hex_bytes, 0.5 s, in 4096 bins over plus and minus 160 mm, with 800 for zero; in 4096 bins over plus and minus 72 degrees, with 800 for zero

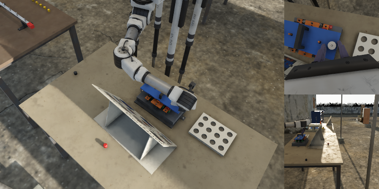R 229 918 611, 11 85 51, 97 1 -23, 38. Base. Camera 1839, 3 81 58, 100 -3 0

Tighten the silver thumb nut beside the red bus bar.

7FC7F781590763D54FA7A800800800
